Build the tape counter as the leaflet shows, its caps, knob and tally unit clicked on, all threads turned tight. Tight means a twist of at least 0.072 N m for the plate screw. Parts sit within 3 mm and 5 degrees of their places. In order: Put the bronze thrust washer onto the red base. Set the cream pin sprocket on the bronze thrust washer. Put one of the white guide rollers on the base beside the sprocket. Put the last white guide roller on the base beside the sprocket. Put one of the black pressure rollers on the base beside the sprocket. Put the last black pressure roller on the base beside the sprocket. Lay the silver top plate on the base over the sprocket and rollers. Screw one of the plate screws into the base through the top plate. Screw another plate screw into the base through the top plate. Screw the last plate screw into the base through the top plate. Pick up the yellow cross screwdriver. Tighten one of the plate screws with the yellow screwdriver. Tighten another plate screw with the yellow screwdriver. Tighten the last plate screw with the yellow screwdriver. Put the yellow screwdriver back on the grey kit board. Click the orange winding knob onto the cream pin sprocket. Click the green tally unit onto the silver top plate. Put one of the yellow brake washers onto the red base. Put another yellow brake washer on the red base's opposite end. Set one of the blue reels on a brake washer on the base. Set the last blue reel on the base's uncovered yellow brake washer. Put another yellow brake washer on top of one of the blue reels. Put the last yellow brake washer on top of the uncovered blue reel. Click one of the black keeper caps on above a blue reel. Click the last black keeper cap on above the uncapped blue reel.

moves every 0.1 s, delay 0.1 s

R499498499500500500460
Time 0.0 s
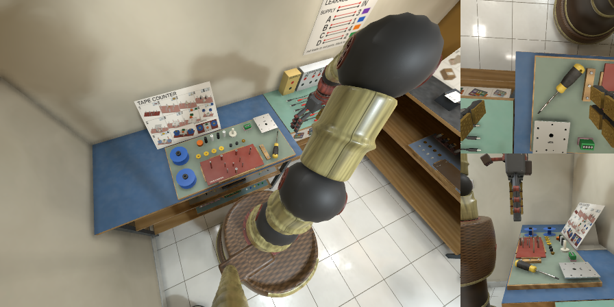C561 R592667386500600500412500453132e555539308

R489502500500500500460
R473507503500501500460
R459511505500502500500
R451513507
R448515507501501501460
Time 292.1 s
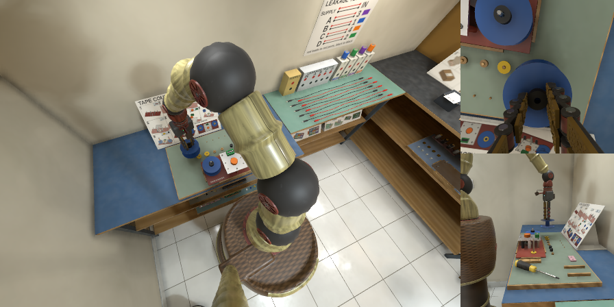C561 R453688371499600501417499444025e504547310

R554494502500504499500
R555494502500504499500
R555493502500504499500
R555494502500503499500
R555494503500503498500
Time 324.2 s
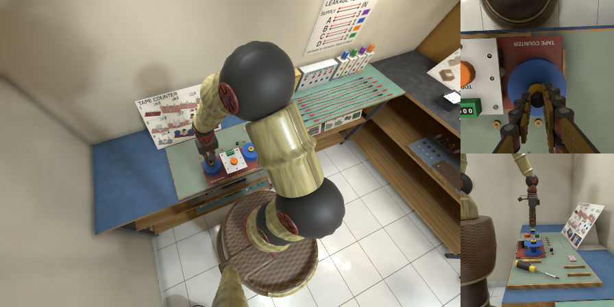C561 R475698352500600501408500461016e511544303

hold
R501501500500500499500
R501503500501500498500
R501503500
R502503499
R502505499
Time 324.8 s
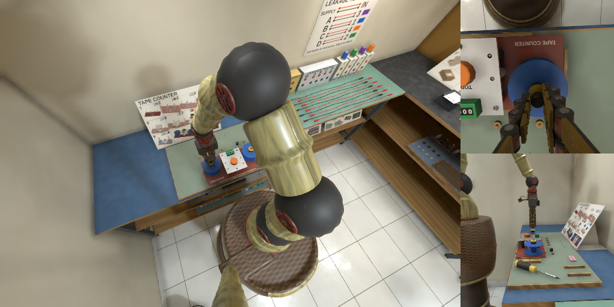C561 R475700353502600501408502461016e510545304

R502507499
R501508499
R501507499
R502506499
R502505499
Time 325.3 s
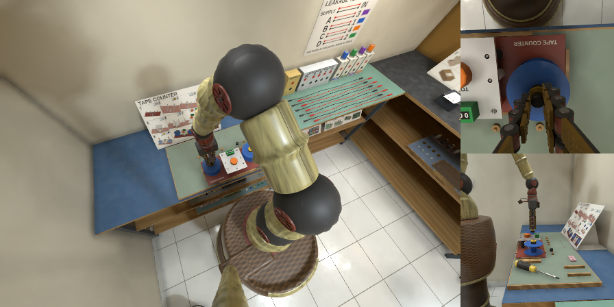C561 R475702353502600502408502461016e508547306

R502500499
R502496499
R502495499
hold
hold
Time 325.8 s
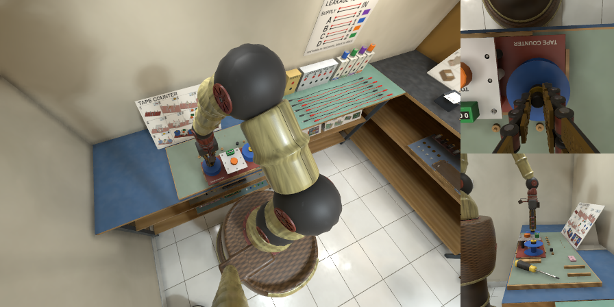C561 R475702352502600501408502461016e509546305

R501495499500500500512
hold
hold
hold
hold
hold
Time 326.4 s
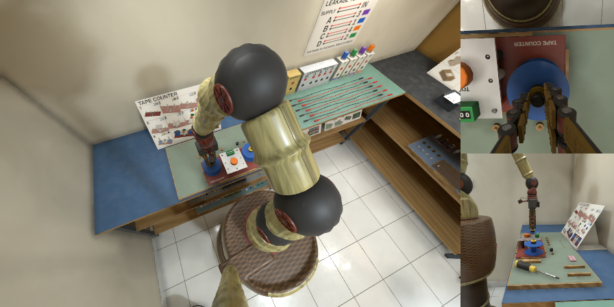C561 R475701352502600502408502461027e509546305

R501499501
hold
R501496500
R502490499
R503486501
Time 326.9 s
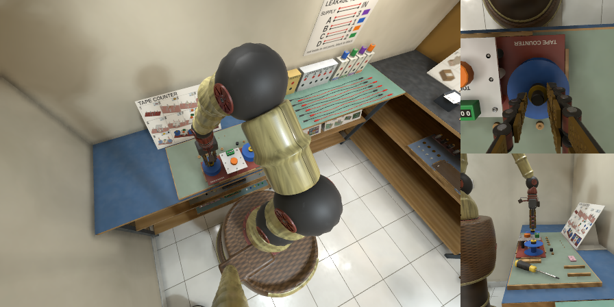C561 R475700353502600501408502461028e510545304

R506486504500501500500
R513489513500503500500
R523493525500505501500
R530498534499506501500
R534502537499507500500
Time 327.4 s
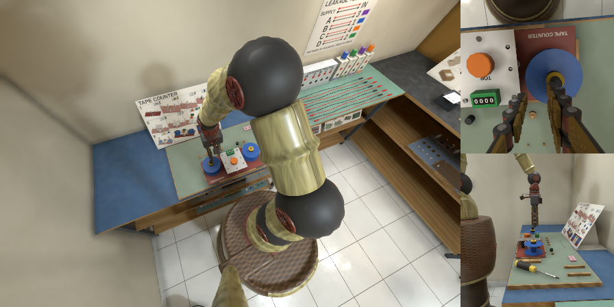C561 R484696363501600501405501467028e515544307

R535504539500507500500
R536505538501507500500
R536506538501507500500
R535508538501507500500
R532515535501507499500
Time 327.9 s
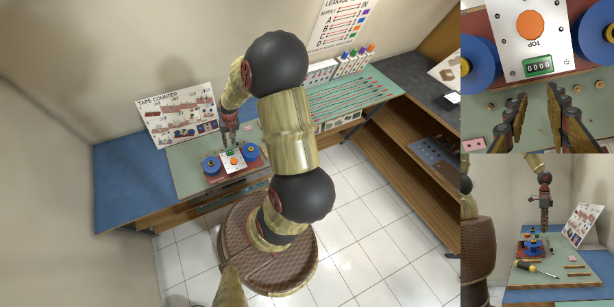C561 R502699384499600500402499480028e521549321

R528525531501506499500
R520530522501504499500
R511530511
R504522503
hold
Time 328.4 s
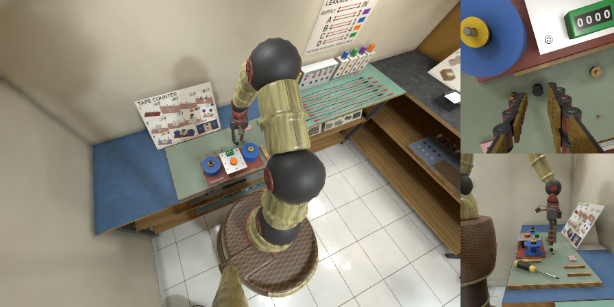C561 R511714394500600499401500486028e523560334

hold
hold
hold
hold
R500499499
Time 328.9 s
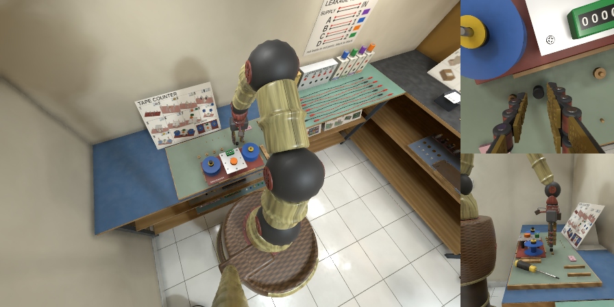C561 R511714394500600500401500486028e523560334

R499499499
hold
hold
hold
R500507499
R500516499
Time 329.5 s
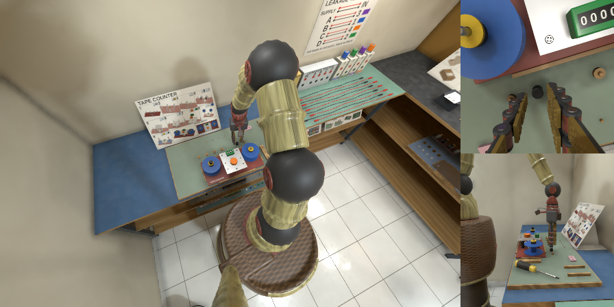C561 R511715394500600501401500486028e523561335

R500517499
R500512499
R500506498
hold
hold
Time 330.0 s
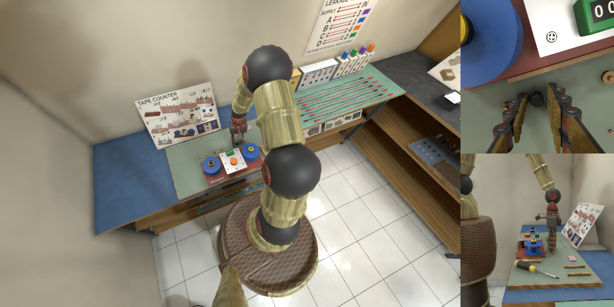C561 R511722394500600500401500486028e522565338

R501498499500501501472
hold
R500499499500500500500
hold
R500498499
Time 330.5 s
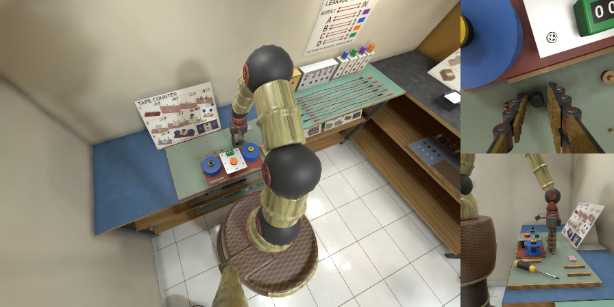C561 R511722394500600500401500487026e522565338

hold
hold
hold
hold
hold
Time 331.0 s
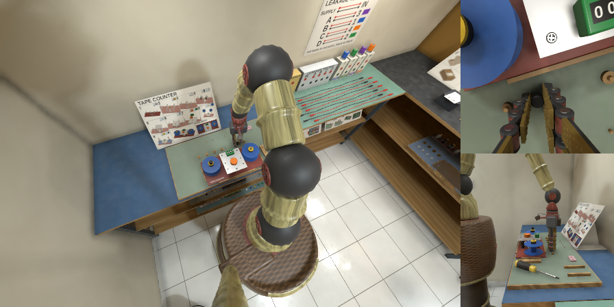C561 R511722394500600500401500487016e522565338

R500493499
R500488499
R501483499
R502480497500499500500
R507472492500497500500
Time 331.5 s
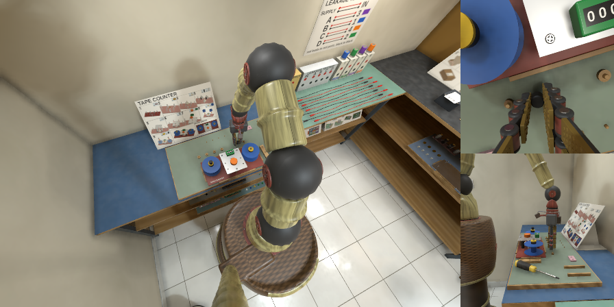C561 R511717394500600500401500487016e523561334

R514465485500495500500
R521464477500492500500
R526468472499489500500
R528475470499489499500
R527482471499489499500
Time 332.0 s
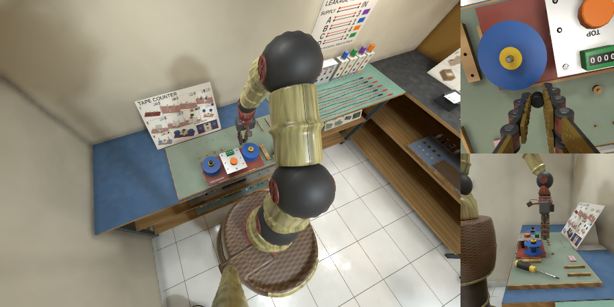C561 R521700384499600501404499473016e530547318

R521493477499491499500
R514502484499494499500
R507504492
R502501498499499500500
R500498499
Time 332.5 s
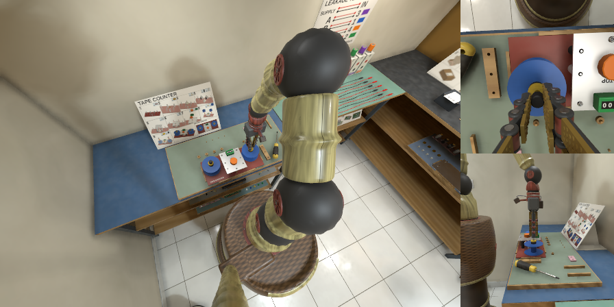C561 R529699375500600500408500462015e533545314

hold
hold
hold
hold
R501499499
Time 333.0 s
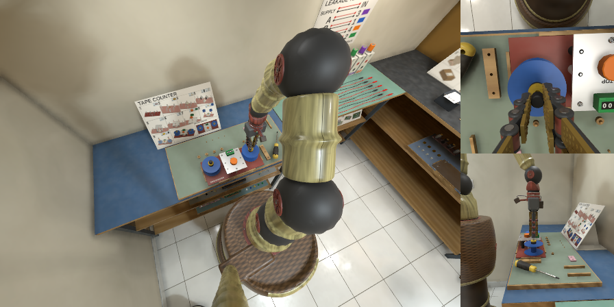C561 R529698375500600500408500462015e533545314

R501498498
hold
hold
R500499499
R500500500
R500502499501500499500
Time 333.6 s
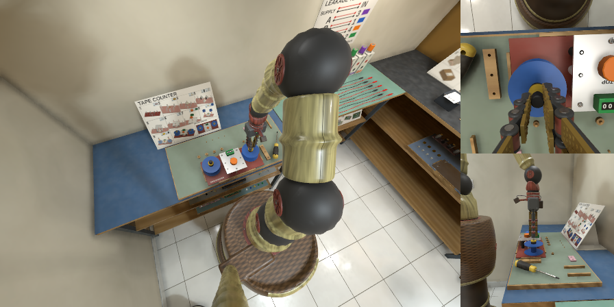C561 R529698375500600500408500462015e533545314

R500503499
R500503499
R500504499
R500506499
R500507499
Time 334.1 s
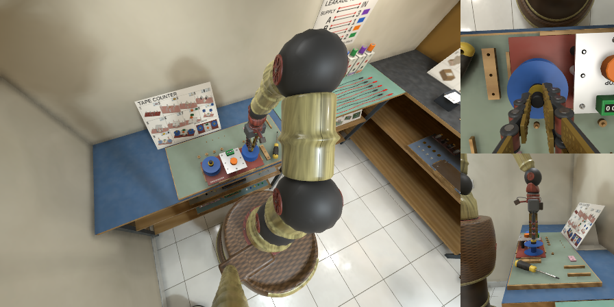C561 R529701375501600500408501462015e533547316

R500508499
R500506499
hold
R501503499
R501498498
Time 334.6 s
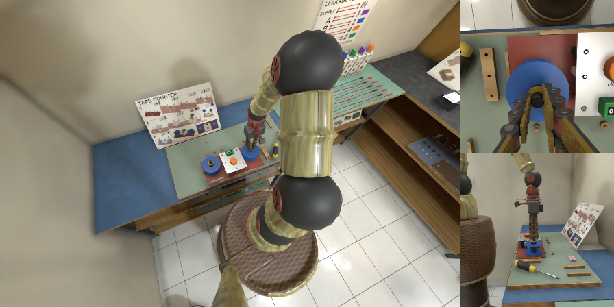C561 R529703376501600500408501462015e533547318

R501495498
hold
hold
R500495498500500500512
hold
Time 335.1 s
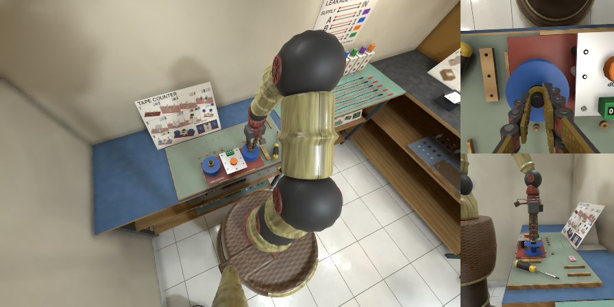C561 R529702374500600500408500462015e533547315

hold
hold
hold
hold
hold
hold
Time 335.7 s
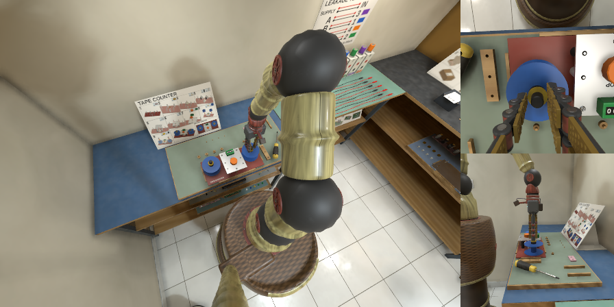C561 R529701375500600500408501462028e533547316

R500494500
R501484499
R500474498500500500522
R499466497
R497461494
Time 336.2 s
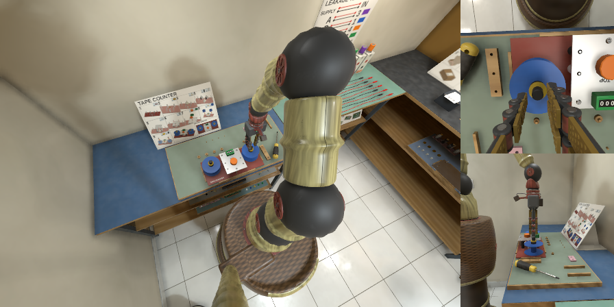C561 R529692374500600501408501462028e533542308

R495459489
R493460485
R491463481
R490470482
R492478486
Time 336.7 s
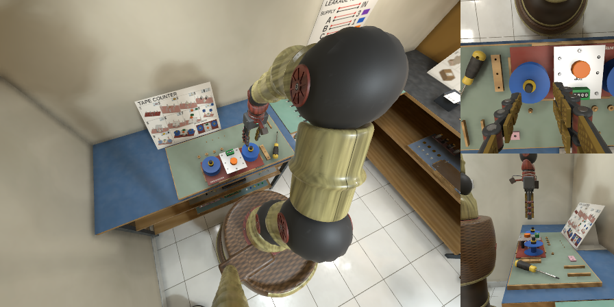C561 R525672367501600501408501462050e534534289

R496487491
R499495496
hold
hold
R501498499
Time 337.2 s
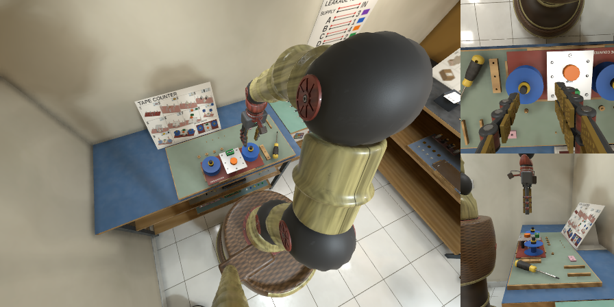C561 R524669365501600500408501462050e534533286

hold
hold
hold
hold
hold
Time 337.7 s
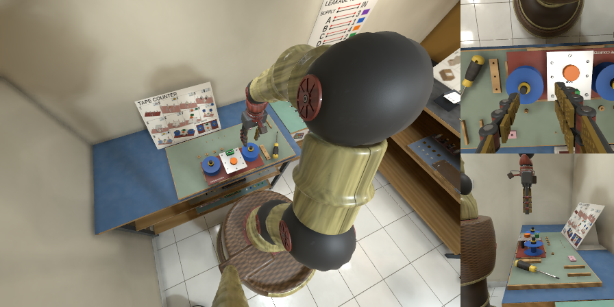C561 R524669365501600500408501462050e534533286

hold
hold
hold
hold
hold
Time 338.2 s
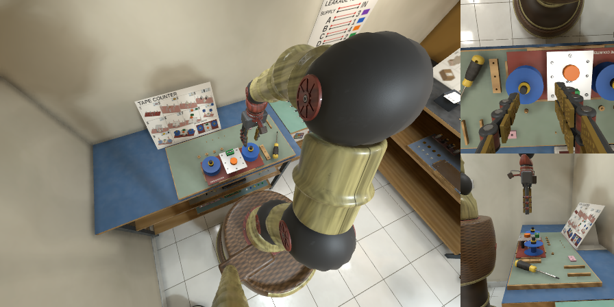C561 R524669365501600500408501462050e534533286

done
